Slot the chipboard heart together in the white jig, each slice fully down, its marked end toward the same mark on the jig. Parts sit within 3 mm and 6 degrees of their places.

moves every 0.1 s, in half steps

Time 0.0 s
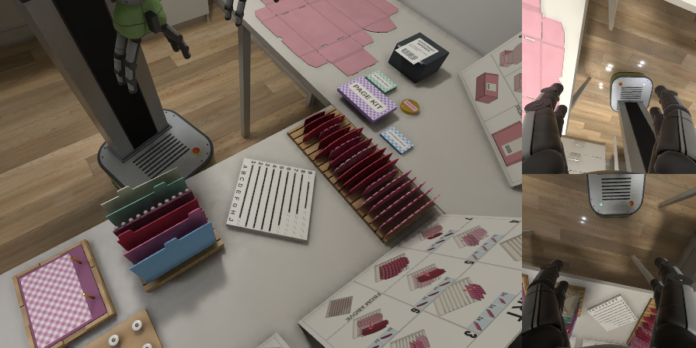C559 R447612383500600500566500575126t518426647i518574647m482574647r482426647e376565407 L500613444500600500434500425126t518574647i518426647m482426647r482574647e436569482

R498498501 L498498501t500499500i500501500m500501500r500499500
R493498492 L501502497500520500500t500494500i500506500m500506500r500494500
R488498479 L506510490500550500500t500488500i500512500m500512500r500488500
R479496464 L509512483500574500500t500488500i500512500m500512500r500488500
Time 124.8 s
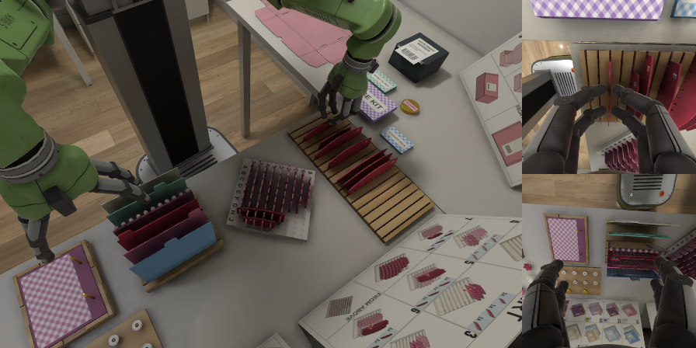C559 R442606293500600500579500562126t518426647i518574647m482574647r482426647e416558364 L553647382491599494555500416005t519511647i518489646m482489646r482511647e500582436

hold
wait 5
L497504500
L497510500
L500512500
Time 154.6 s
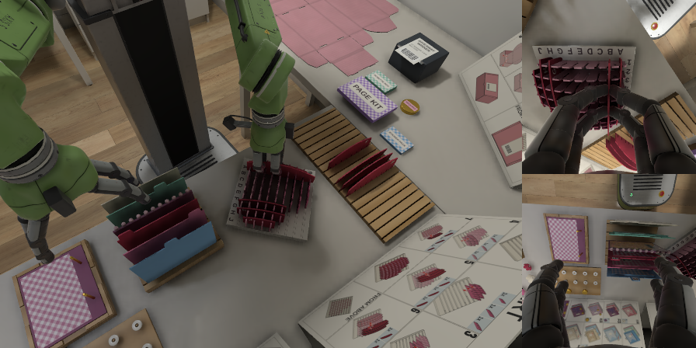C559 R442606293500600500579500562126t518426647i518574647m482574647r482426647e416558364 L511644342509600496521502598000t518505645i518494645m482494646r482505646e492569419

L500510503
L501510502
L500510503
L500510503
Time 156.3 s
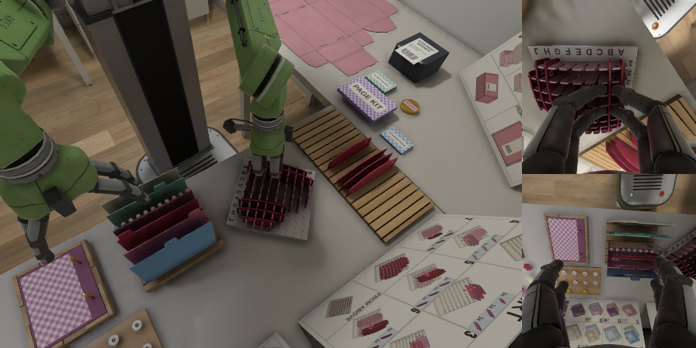C559 R442606293500600500579500562126t518426647i518574647m482574647r482426647e416558364 L511646342509600496521502598009t518512646i518487646m482487646r482512646e492570419

L501480504t500499501i500502501m500502501r500499501
L514474507500506500500t500494498i500510497m500510497r500489497
L529470512500518500500t500499500i500502500m500501500r500498500
L547472518500540500500t500495498i500508497m500508497r500492497
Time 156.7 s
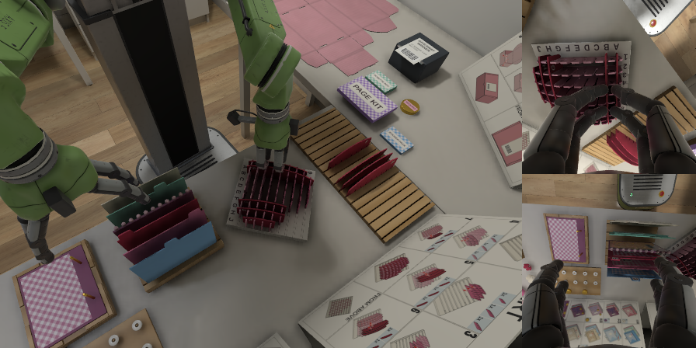C559 R442606293500600500579500562126t518426647i518574647m482574647r482426647e416558364 L514641343508600495527502596001t518510645i518492645m482492645r482508645e492568421

L559476523502560499500t500487494i500517491m500517491r500483491
L563484525502570499500t500498499i500503499m500503499r500497499
L562490523502576499500t500504502i500494502m500495502r500505502
L558494522500578500500i500494503m500495503
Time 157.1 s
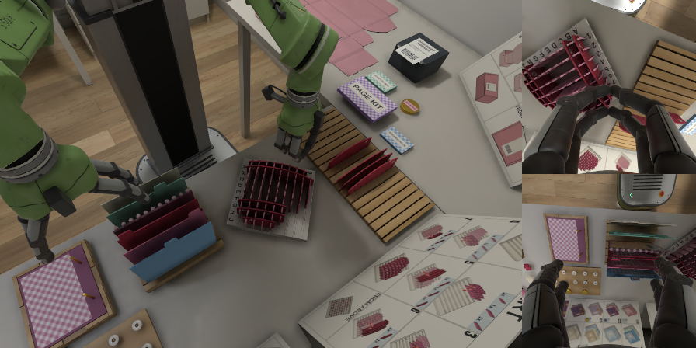C559 R442606293500600500579500562126t518426647i518574647m482574647r482426647e416558364 L527637347505600492570502571000t518509645i518494644m482493645r482507645e495569424

L555494521499580498500r500504502
L554496520500580497500
L551496520500578497500
L551498520499578498500
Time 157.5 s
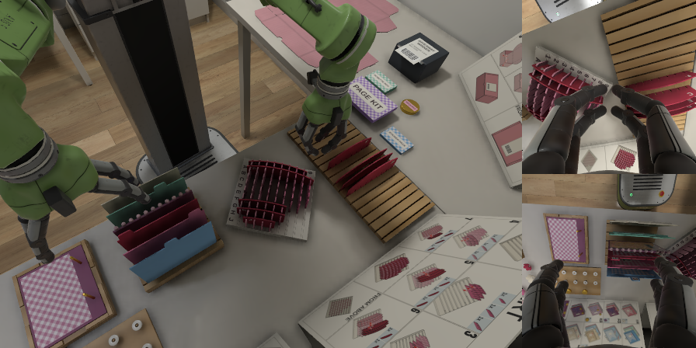C559 R442606293500600500579500562126t518426647i518574647m482574647r482426647e416558364 L539637351500600490598502520005t518511646i518490647m482489647r482511647e500571424

L552502521499578498500
L554502520500580497500
L555504519500580497500
L559506520499578498500
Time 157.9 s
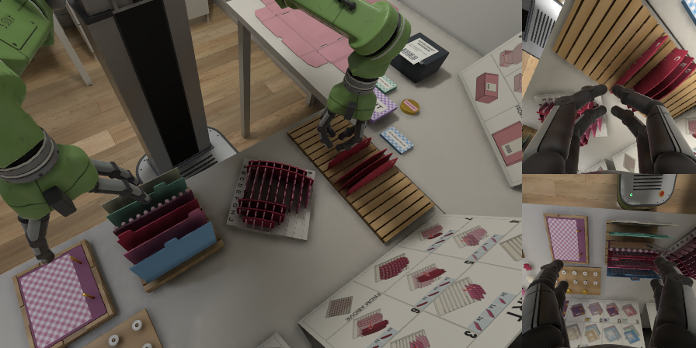C559 R442606293500600500579500562126t518426647i518574647m482574647r482426647e416558364 L551637355495599491592501462005t518511646i518489647m482489647r482511647e506571422

L562506523499576498500
L562512523499570498500
L558520522499560498500
L543524516500538497500
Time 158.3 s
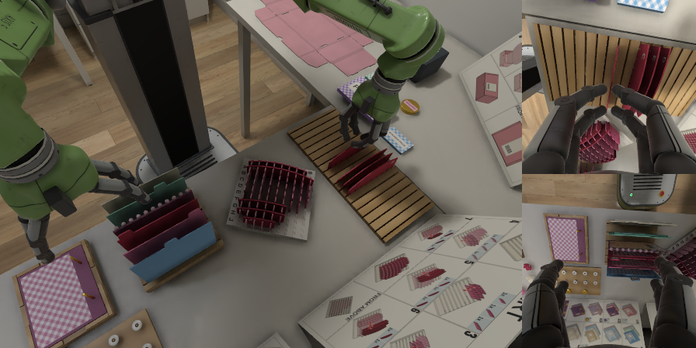C559 R442606293500600500579500562126t518426647i518574647m482574647r482426647e416558364 L564641360491599494561501421005t518511646i518489647m482489647r482511647e515571418

L526526512500518497500
L511518507
L503506503
L498502501
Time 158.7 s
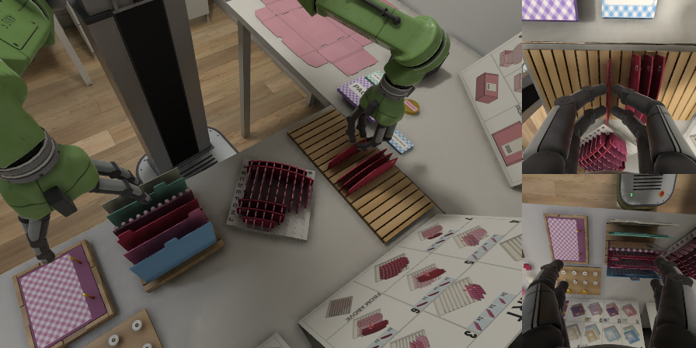C559 R442606293500600500579500562126t518426647i518574647m482574647r482426647e416558364 L568645361491599495554500416005t518511646i518489647m482489647r482511647e518571417

hold
L498500501
hold
hold
hold
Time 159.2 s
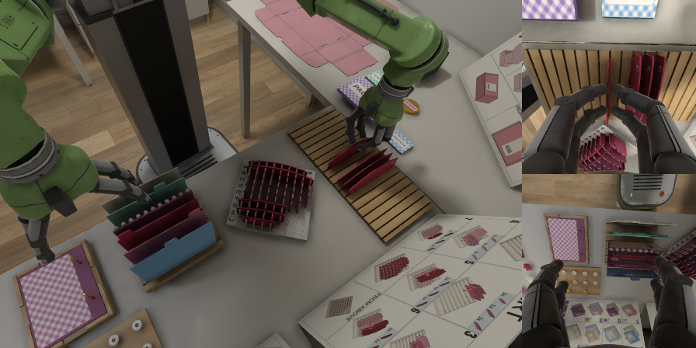C559 R442606293500600500579500562126t518426647i518574647m482574647r482426647e416558364 L568645361491599495555500416005t518511646i518489647m482489647r482511647e518571417

L495504504
L492510506
L494512505
L497510500
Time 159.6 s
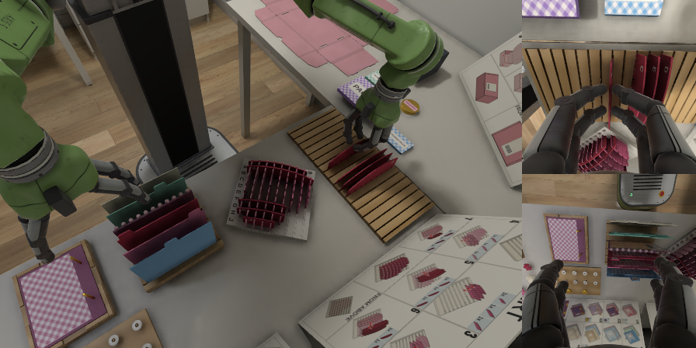C559 R442606293500600500579500562126t518426647i518574647m482574647r482426647e416558364 L567647362491599495555500416005t518511646i518489647m482489647r482511647e517572418

L499510496
L500512494
L502508496
L500502500t500498500i500503500m500503500r500497500
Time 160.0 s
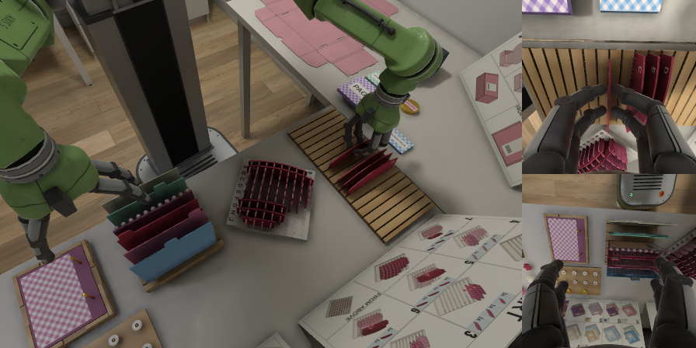C559 R442606293500600500579500562126t518426647i518574647m482574647r482426647e416558364 L567649360491599495555500416005t518511646i518489647m482489647r482511647e518572416

Lt500495500i500505500m500505500r500495500
Lm500506500r500495500
Lt500495500i500505500m500505500r500495500
Lt500494497i500510495m500510495r500490495
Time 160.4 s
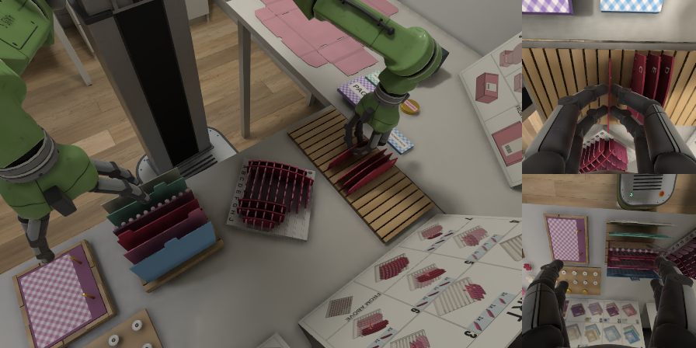C559 R442606293500600500579500562126t518426647i518574647m482574647r482426647e416558364 L567649361491599494555500416000t518508647i518492648m482492648r482508648e518572417

Lt500482489i500528483m500528483r500472483
Lt500471479i500541467m500541467r500459467
Lt500469477i500543463m500543463r500456463
L498496501t500470478i500543464m500543464r500457464
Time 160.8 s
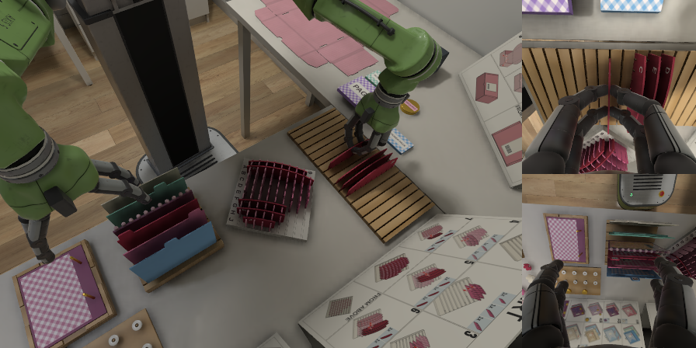C559 R442606293500600500579500562126t518426647i518574647m482574647r482426647e416558364 L567650361491599495555500416000t518505645i518494646m482494646r482506646e518572417

L498484501t500470479r500458465
L498470501
L494452500
L488440495
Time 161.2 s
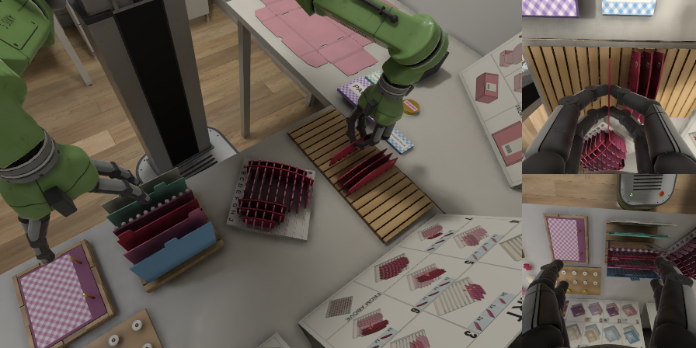C559 R442606293500600500579500562126t518426647i518574647m482574647r482426647e416558364 L567642360492599494555500416000t518505645i518494646m482495646r482506646e517571417

L477432488500498500500
L463432479501492502500
L446450467501468502500
L432472460501444502500
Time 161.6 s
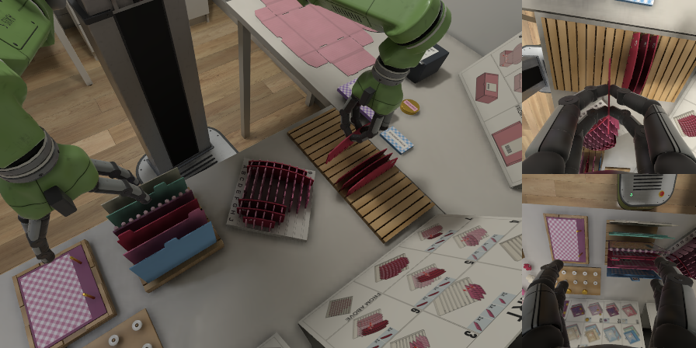C559 R442606293500600500579500562126t518426647i518574647m482574647r482426647e416558364 L557630354493600493568500427000t518505645i518494646m482495646r482506646e512568417

L429486460500428503500
L434492462500422503500
L439496468500420503500
L443496470500420500500
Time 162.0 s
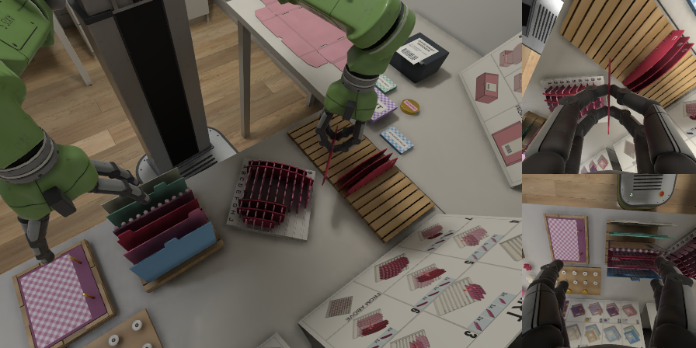C559 R442606293500600500579500562126t518426647i518574647m482574647r482426647e416558364 L545629347497600491595500469000t518505645i518494646m482495646r482506646e505567418

Re502498499 L446496470498420501500e478500495
L448496470500422503500e481498493
L448498470500422503500
L448500470498420501500
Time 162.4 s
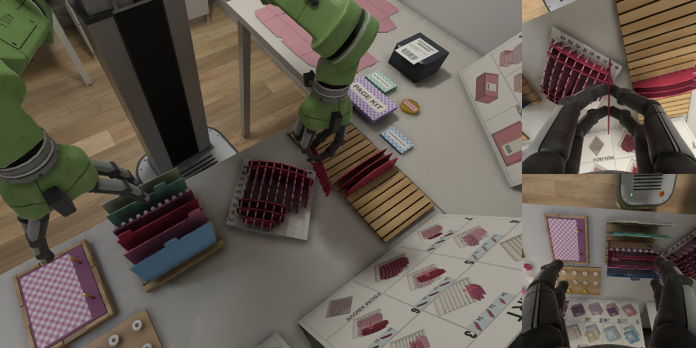C559 R442606293500600500579500562126t518426647i518574647m482574647r482426647e416558364 L533628339503599490594501534000t518505645i518494646m482495646r482506646e500566416

L446502470498420501500
L444502469498420501500
L443502467498420501500
L439502465498422501500
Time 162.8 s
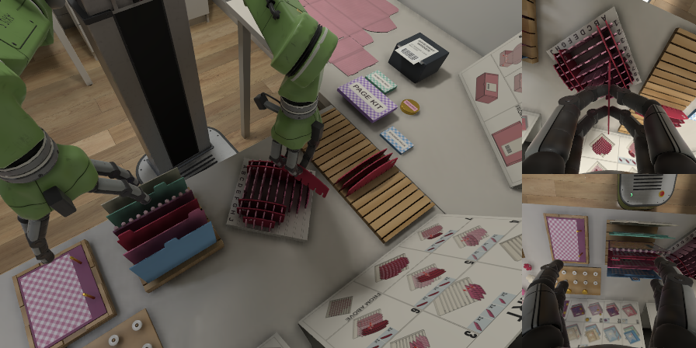C559 R442606293500600500579500562126t518426647i518574647m482574647r482426647e416558364 L521629332508599493558501581000t518505645i518494646m482495646r482506646e496563412

L438502464498428501500
L440502467498440501500
L451506473500460500500
L466508482498478501500
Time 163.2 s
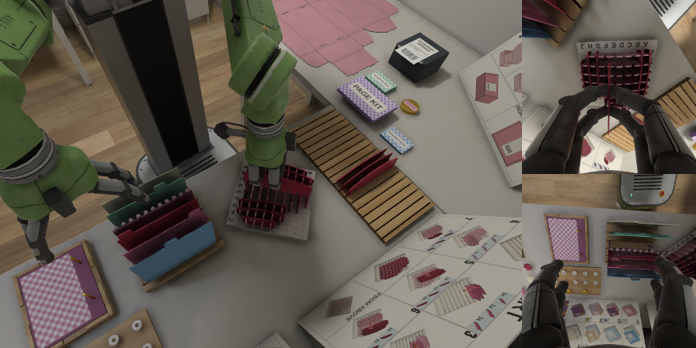C559 R442606292500600500579500562126t518426647i518574647m482574647r482426647e416558364 L509631325510599497524501597000t518505645i518494646m482495646r482506646e493560404

L482506491498490501500
hold
L501502504
hold
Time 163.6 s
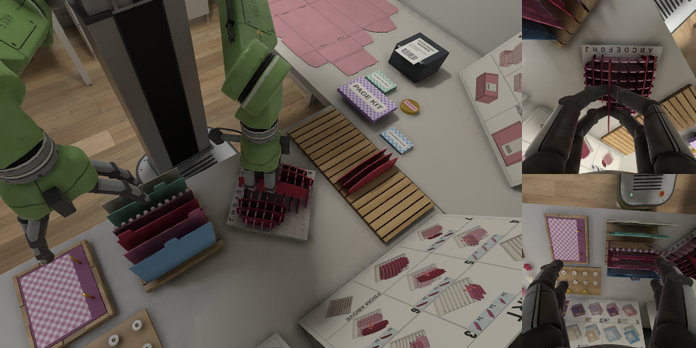C559 R442606293500600500579500562126t518426647i518574647m482574647r482426647e416558364 L508632324510599496521502598000t518505645i518494646m482495646r482506646e492560402

hold
hold
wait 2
L503502503497500500500
L503504503496500501500
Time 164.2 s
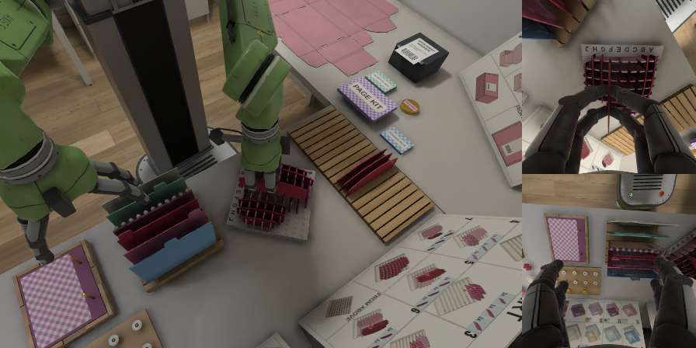C559 R442606292500600500579500562126t518426647i518574647m482574647r482426647e416558364 L508632324510599495521503598000t518505645i518494646m482495646r482506646e492560403

L503506503496500501500
L501508502
L500510503
L500510503
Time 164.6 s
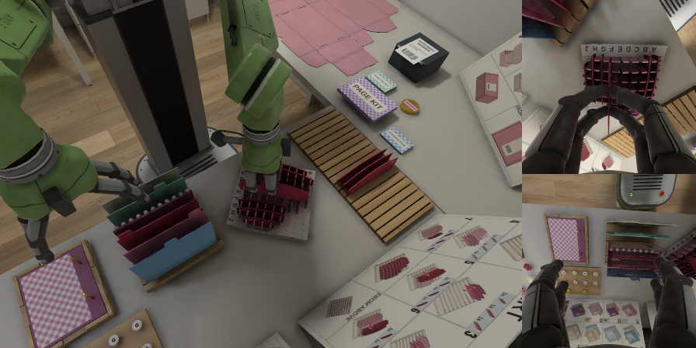C559 R442606293500600500579500562126t518426647i518574647m482574647r482426647e416558364 L508634324509599494521504598000t518505645i518494646m482495646r482506646e492561404

L500510503
L500508503
L500508503
L500508503
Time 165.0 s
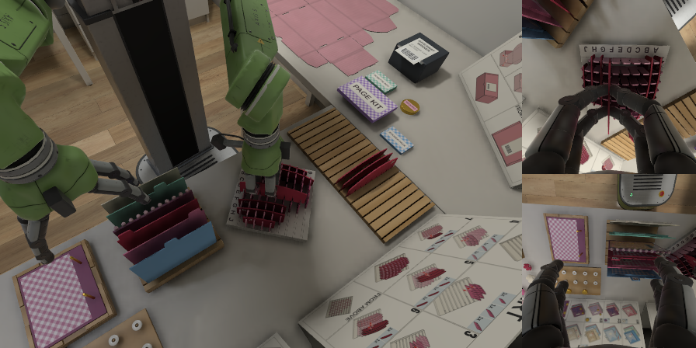C559 R442606293500600500579500562126t518426647i518574647m482574647r482426647e416558364 L508636324509599494521504598000t518505645i518494646m482495646r482506646e492562404

L500508503
L500508503
L500510503
L500510503
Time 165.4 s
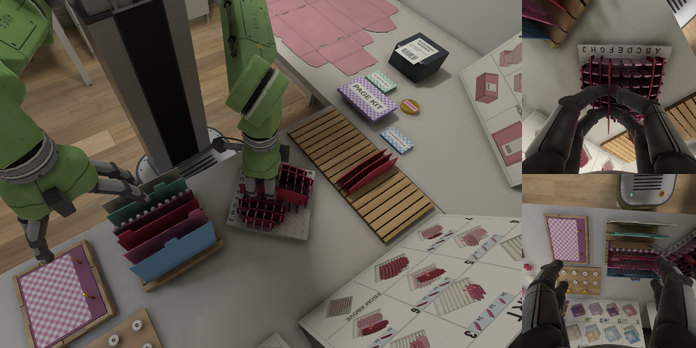C559 R442606293500600500579500562126t518426647i518574647m482574647r482426647e416558364 L508639324509599494521504598000t518505645i518494646m482495646r482506646e492562403

L500510503
L500508503
L500508503
L500510503
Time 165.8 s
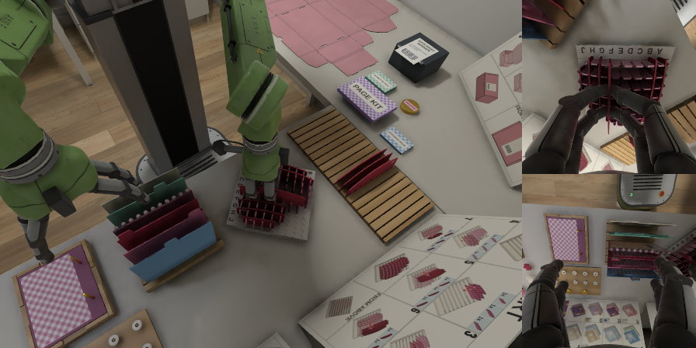C559 R442606293500600500579500562126t518426647i518574647m482574647r482426647e416558364 L508641324509599494521504598000t518505645i518494646m482495646r482506646e492563403

L501510502
L501508502
L500508503
L500510503
